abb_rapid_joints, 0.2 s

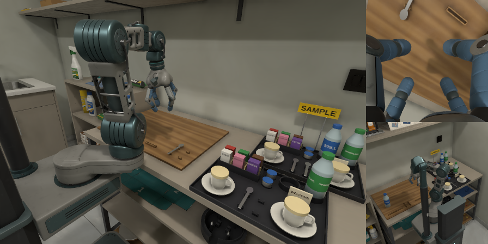R joints 49 -75 -21 117 23 75 -75, 425 -62 1066, 17 -3 -98, 21 98 1, 68, tips 0 -43 158, 44 0 158, 0 44 158, -43 0 158. Torso joints 548. Base. Camera -165 -596 1319, 75 54 -39, 59 -80 3
MoveAbsJ [48.7,-75.0,-21.3,117.1,23.3,74.9,-74.6], vmax, fine, tool0;
g_MoveTo 68.1;
Set_thumb [0.0,-43.5,157.7];
Set_index [43.5,0.0,157.8];
Set_middle [0.0,43.6,157.6];
Set_ring [-43.5,0.0,157.7];
Set_torso [547.7];
Set_base [0.0,0.0,0.0];

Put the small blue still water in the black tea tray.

MoveAbsJ [41.5,-78.2,-19.7,114.8,27.5,74.8,-71.9], vmax, fine, tool0;
g_MoveTo 68.3;
Set_index [43.6,0.0,157.7];
Set_middle [0.0,43.7,157.5];
Set_ring [-43.6,0.0,157.6];
